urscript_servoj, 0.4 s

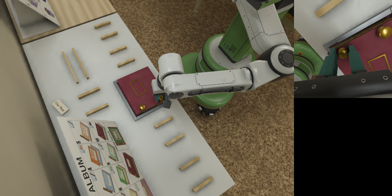R joints -83 77 98 105 -76 -85 86, 703 192 52, 0 -1 -100, 94 -34 1, 29. Torso joints 395. Base. Camera 966 440 773, -26 -34 -90, -87 50 6
servoj([-1.4417, 1.3465, 1.7076, 1.8350, -1.3261, -1.4914, 1.4975])
rq_move(177)
set_torso([0.395])
set_base([0.000, 0.000, 0.0000])

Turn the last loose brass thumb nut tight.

servoj([-1.4511, 1.2601, 1.6347, 1.8364, -1.2597, -1.5889, 0.5495])
